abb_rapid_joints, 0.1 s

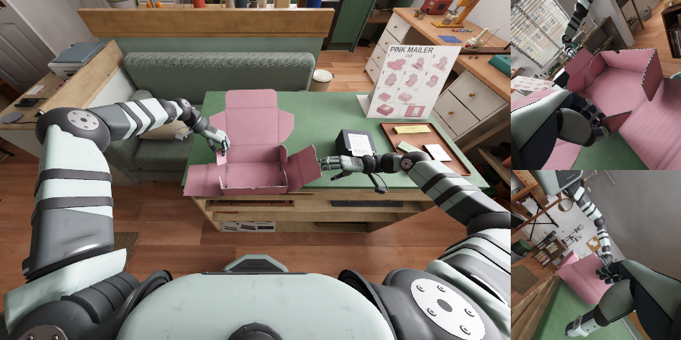R joints 61 69 104 81 40 -68 -144, 445 -258 913, 4 68 -74, 4 74 68, 81, tips 12 -10 103, 18 90 104, 4 89 105, -11 90 103. L joints 109 24 34 67 -3 -64 -95, 539 132 918, -18 -9 -98, 10 99 -11, 7, tips 13 -27 105, 18 -48 105, 3 -44 105, -10 -48 102. Torso joints 721. Base. Head 0 57. Camera 126 -2 1441, 54 0 -84, 0 -100 0
T_ROB_R: MoveAbsJ [61.0,69.3,104.3,81.4,40.0,-67.5,-144.2], vmax, fine, tool0;
T_ROB_R: g_MoveTo 80.6;
T_ROB_R: Set_thumb [12.3,-10.3,103.0];
T_ROB_R: Set_index [18.0,89.6,103.7];
T_ROB_R: Set_middle [3.7,89.4,105.4];
T_ROB_R: Set_ring [-10.5,90.1,102.6];
T_ROB_L: MoveAbsJ [108.9,24.1,33.6,66.9,-3.2,-64.2,-94.5], vmax, fine, tool0;
T_ROB_L: g_MoveTo 7.1;
T_ROB_L: Set_thumb [12.9,-26.6,104.6];
T_ROB_L: Set_index [18.1,-48.1,105.2];
T_ROB_L: Set_middle [3.0,-44.5,105.3];
T_ROB_L: Set_ring [-10.3,-47.5,102.1];
Set_torso [721.3];
Set_base [0.0,0.0,0.0];
Set_head [-0.1,57.3];

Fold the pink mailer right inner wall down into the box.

T_ROB_R: MoveAbsJ [60.9,69.2,104.2,81.3,40.0,-67.5,-144.3], vmax, fine, tool0;
T_ROB_R: Set_thumb [12.4,-10.2,103.0];
T_ROB_R: Set_index [17.9,89.7,103.7];
T_ROB_R: Set_middle [3.6,89.3,105.4];
T_ROB_R: Set_ring [-10.5,90.2,102.6];
T_ROB_L: MoveAbsJ [115.4,27.4,29.9,80.4,-4.2,-50.9,-101.2], vmax, fine, tool0;
T_ROB_L: g_MoveTo 5.3;
T_ROB_L: Set_thumb [12.9,-24.9,104.6];
T_ROB_L: Set_index [18.1,-43.1,105.2];
T_ROB_L: Set_middle [3.0,-42.5,105.2];
T_ROB_L: Set_ring [-10.3,-48.2,102.1];
Set_torso [722.1];
